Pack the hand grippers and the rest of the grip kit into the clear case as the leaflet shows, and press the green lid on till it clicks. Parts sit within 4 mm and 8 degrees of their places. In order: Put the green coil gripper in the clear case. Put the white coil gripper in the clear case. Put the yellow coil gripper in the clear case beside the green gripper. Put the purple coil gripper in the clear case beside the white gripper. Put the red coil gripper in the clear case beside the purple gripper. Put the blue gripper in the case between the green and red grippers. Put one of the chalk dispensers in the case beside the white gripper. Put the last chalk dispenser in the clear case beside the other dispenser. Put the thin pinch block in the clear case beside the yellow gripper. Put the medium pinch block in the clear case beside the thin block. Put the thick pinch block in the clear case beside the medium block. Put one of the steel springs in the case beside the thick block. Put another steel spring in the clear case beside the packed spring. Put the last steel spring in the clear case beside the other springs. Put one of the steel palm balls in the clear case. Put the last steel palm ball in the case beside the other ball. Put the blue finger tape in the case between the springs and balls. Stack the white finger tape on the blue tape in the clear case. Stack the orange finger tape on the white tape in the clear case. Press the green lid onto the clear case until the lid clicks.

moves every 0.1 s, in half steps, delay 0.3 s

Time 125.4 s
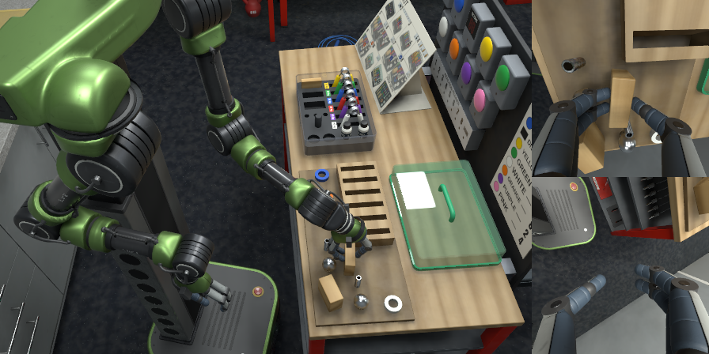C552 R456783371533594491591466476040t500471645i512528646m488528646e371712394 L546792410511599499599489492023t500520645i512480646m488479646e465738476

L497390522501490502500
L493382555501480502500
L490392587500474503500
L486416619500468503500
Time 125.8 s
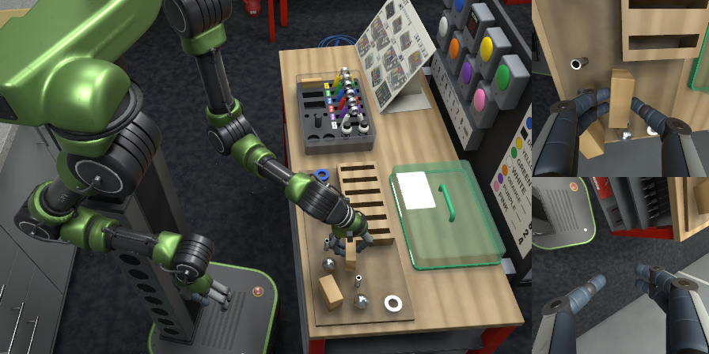C552 R456783371533594491591466476040t500471645i512528646m488528646e371712394 L546781411511599499599489494023t500520645i512479646m488479647e465738476

L485436638500466503500
L484456651500462503500
L484468656500460503500
L484478656501458502500
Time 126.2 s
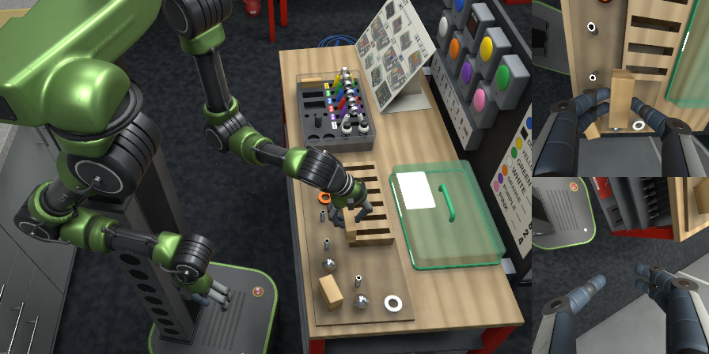C552 R456783371533594491591466476040t500471645i512528646m488528646e371712394 L544765428510600500599490511023t500520645i512480646m488479647e461738482

L482484657502456503500
L484486656502454503500
L482490657502452503500
L484492656501452502500
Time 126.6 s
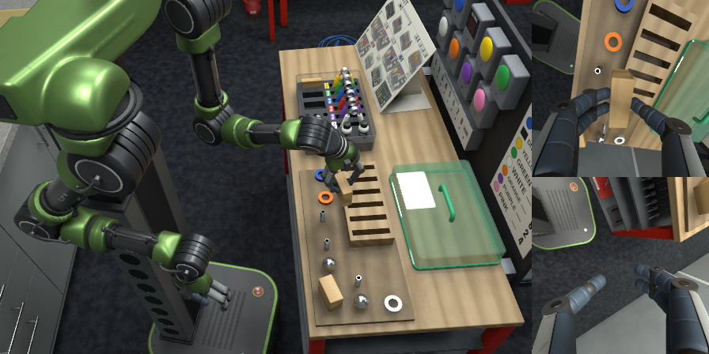C552 R456783372533594491591466476040t500471645i512528646m488528646e371712394 L542761454508600501594492533023t500520645i512480646m488479647e452738488

L482494657503450500500
L482496657503450500500
L483496659504450502500
L485498658504450502500
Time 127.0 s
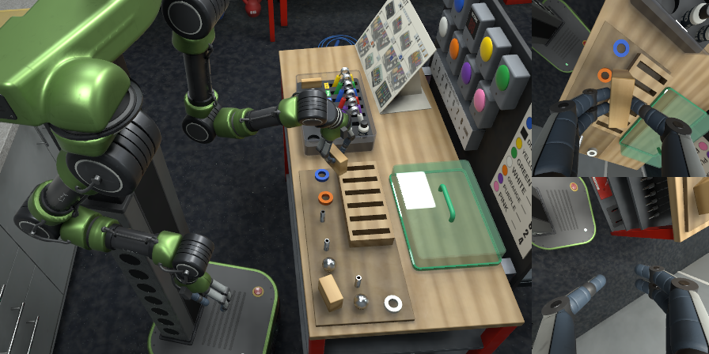C552 R456783372533594491591466476040t500471645i512528646m488528646e371712394 L539759480506600502581493558023t500520645i512480646m488479647e444738489

L485500658504450502500
L485502658503450500500
L483504659504450499500
L483504659504452499500
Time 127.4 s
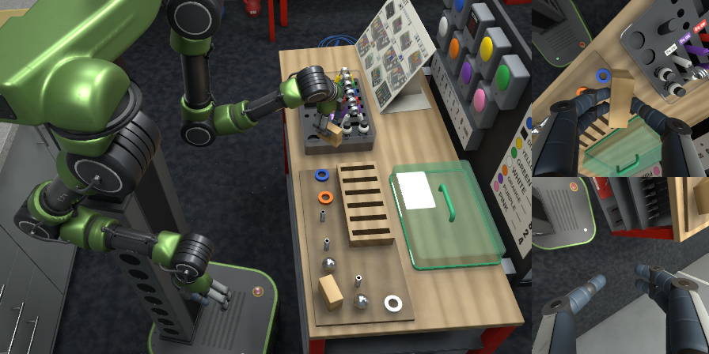C552 R456783372533594491591466476040t500471645i512528646m488528646e371712394 L536759506504600505562494578023t500520645i512480646m488479647e444738484

L482506657506454501500
L484508656506456501500
L485512658506456501500
L485518658504458499500
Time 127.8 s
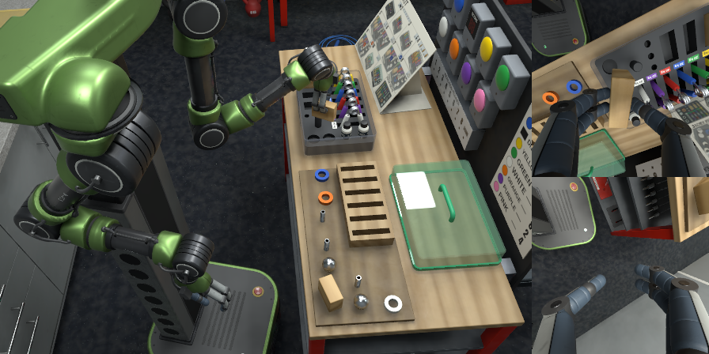C552 R456783372533594491591466476040t500471645i512528646m488528646e371712394 L534759533503600506538493592023t500520645i512480646m488479647e452738483

L484526656504460499500
L483540649504464499500
L483556639504466499500
L488572608504472499500
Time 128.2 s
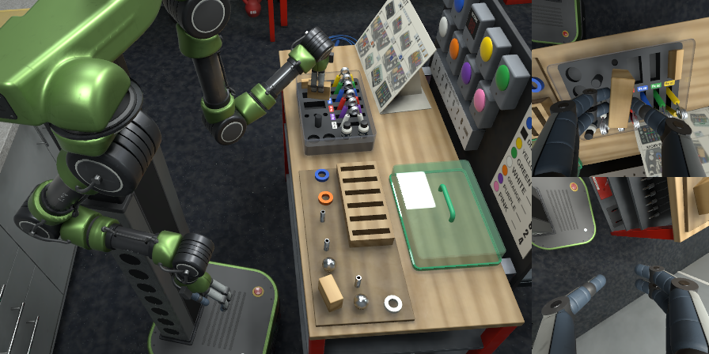C552 R456783372533594491591466476040t500471645i512528646m488528646e371712394 L531762559501600508515492599023t500520645i512480646m488479647e462738489

L490582574504478499500
L494576539503486500500
L497560517
L498534504
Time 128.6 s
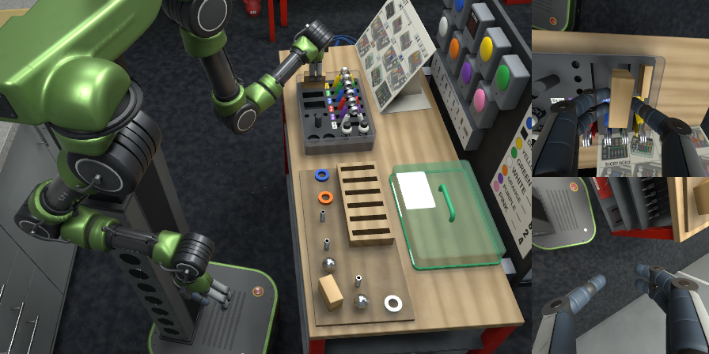C552 R456783372533594491591466476040t500471645i512528646m488528646e371712394 L529773579500600510497490600023t500520645i512480646m488479647e469737497

hold
L499504498502500499500
hold
Lt500490497i500511496m500511496
